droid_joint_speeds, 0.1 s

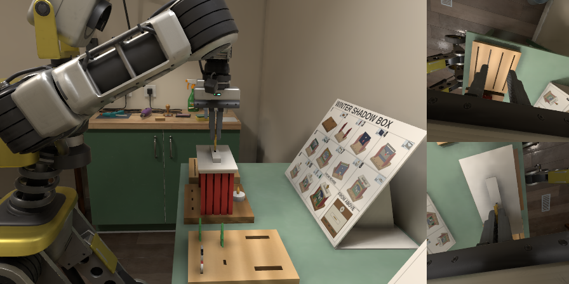R joints 119 7 -103 92 -61 81 -6, 380 41 200, 0 0 -100, -100 7 0, 4. L joints 130 64 -123 104 -73 91 -59, 414 336 190, 0 0 -100, 100 -6 0, 34. Torso joints 370. Base. Camera 260 -723 409, 14 95 -29, 99 -14 2

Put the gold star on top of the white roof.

[-0.04, 0.00, -0.04, 0.04, -0.05, -0.06, 0.02, 1.00, 0.00, 0.00, 0.00, 0.00, 0.00, 0.00, 0.00, 0.69, 0.000, 0.000, 0.000, 0.00]
